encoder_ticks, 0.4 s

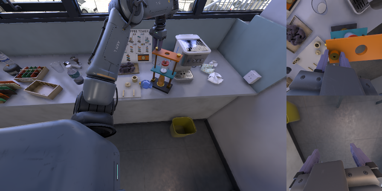R joints 17 0 3 83 -5 -100 3, 530 -256 947, 0 0 -100, 0 -100 0, 94. L joints -31 133 -13 53 -71 58 104, 385 739 1341, 0 0 -100, 53 -85 0, 35. Torso joints 593. Base. Head 81 55. Camera 172 71 1716, 9 57 -82, 99 -16 0
2242,2046,2079,2995,1986,906,2080,94,1694,3556,1900,2652,1240,2710,3228,35,593,0,0,2048,2966,2673

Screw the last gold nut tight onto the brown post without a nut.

2242,2046,2079,2995,1986,906,2080,94,1695,3556,1901,2654,1241,2708,3320,14,594,0,0,2048,2965,2673
